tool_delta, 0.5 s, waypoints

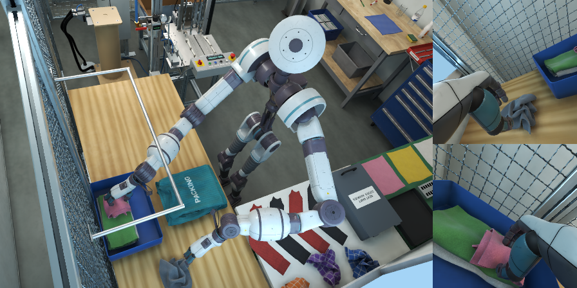R -215 1592 636, -13 99 -5, -91 -14 -38, 50, tips 21 23 153, 29 94 154, 6 92 154. L 179 1479 356, -11 99 -9, 76 14 64, 40, tips 21 -28 153, 30 -88 155, 6 -88 154. Base. Camera 1669, 16 82 55, 98 -19 0

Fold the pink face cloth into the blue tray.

R500496501500500500470t501520499i500490499m500492499 L500500500500500500501t500501500i500500500m500500500 B500500500
